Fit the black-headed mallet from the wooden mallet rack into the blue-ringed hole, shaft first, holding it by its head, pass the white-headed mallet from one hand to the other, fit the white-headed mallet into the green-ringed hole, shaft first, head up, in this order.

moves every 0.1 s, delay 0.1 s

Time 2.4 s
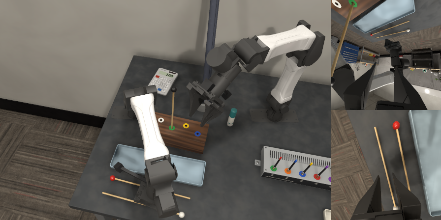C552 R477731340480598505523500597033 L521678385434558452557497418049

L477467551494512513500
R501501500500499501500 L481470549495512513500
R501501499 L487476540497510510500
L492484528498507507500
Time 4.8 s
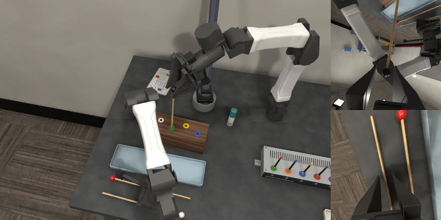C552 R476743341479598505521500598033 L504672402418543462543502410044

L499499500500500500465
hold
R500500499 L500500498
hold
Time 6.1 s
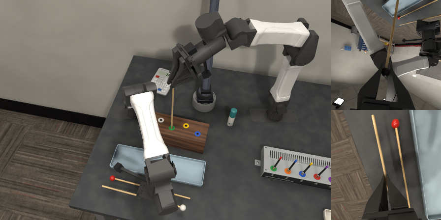C552 R477729345487599502523501597005 L503661402418543462543502410017

R503461541492505482500 L501470502
R504466546492504481500 L507473500
R505470547492504481500 L513477497500500501500
R505475548492503482500 L523487497499500501500
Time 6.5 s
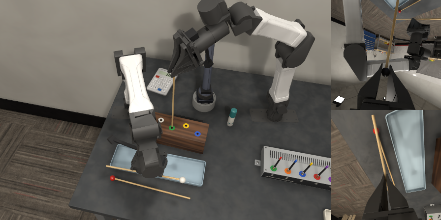C552 R478714360512599491530505595005 L505649401418543462543502410017

R505480549492502482500 L532494494499500501500
R506484549492501482500 L539498493499500502500
R508488545492501483500 L541497494499500503500
R507493534493500487500 L540498495
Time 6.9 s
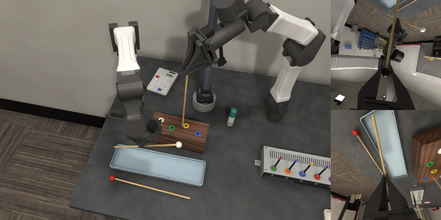C552 R480706379535591479534508594005 L518648399418541461543502410017

R506497521495500492500 L535500496499500502500
L525505497
R501500503 L514509498
L506509498
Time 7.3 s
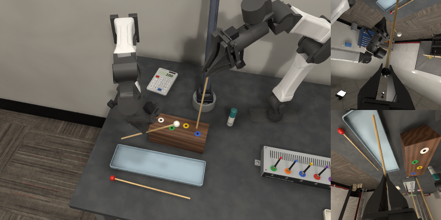C552 R482705387543586475535510593005 L530648398417539461543502410017

L502506498
R501500500500500499500 L501501499499500501500
hold
hold
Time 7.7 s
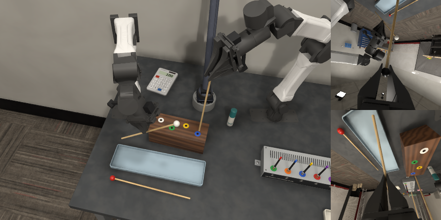C552 R482705387544586475535510593005 L531651398417540461543502410017

hold
R500500500
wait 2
L497502498500500500500
L494505496500500499500
L492507494500499498500
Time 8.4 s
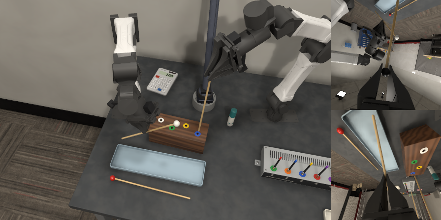C552 R482705387544586474535510593005 L530652397417540461543502410017

L492507494501499498500
L494504495
L497500498500500500500
hold
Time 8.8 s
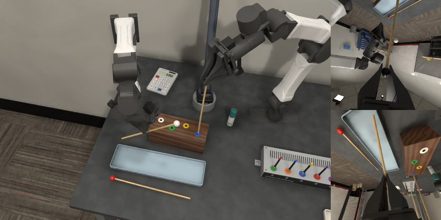C552 R482705387544586474535510593005 L528654396418543461544501410017

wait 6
L498500500500501500500
L497501500
L496503499500501499500
L496503497500500499500
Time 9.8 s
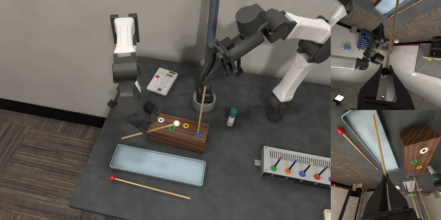C552 R482705387544586474535510593005 L527655396418543462543501410017

L495503498
L496502497501500499500
hold
L498500499500500500500
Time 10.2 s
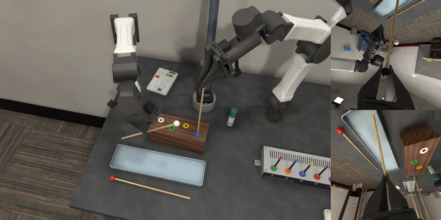C552 R482705387544586474535510593005 L526656395419545462543501410017

hold
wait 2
L501502500500500501500
L503505501499500502500
L504510501499500503500
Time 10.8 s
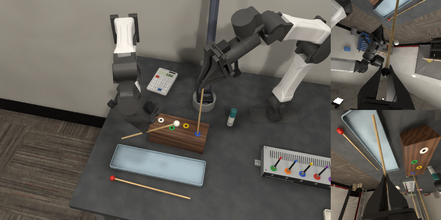C552 R482705387544586474535510593005 L526657395419545462543501410017

L504514500
L502518501
L501520500
L501521498
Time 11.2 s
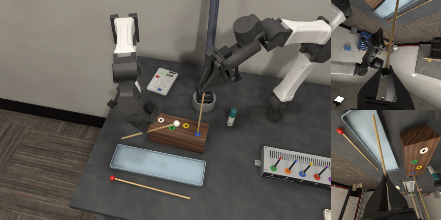C552 R482705387544586474535510593005 L527664396418543462543502410017

L500520499500500501500
L500517499
L500514498
L500510498
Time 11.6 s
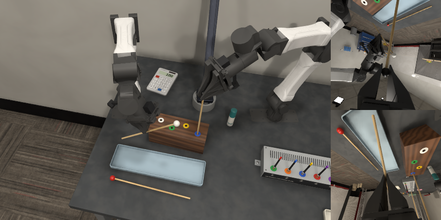C552 R482705387544586474535510593005 L527672395418543462543502410017

L501508499
hold
hold
hold
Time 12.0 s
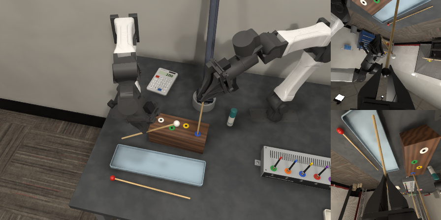C552 R482705387544586474535510593005 L527672395417541461543502410017

hold
L501506499501500498512
L501505500
L502502500500500498520
R501498500499500499500 L506497501
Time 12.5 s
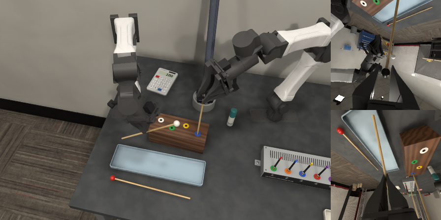C552 R482705387544586474535510593005 L528673396418542462543502410042

R502496500498501498500 L511491503
R504492499496503495500 L519485508
R506488498494506491500 L523478512500499501500
R508484498492507488500 L515472508500498502500
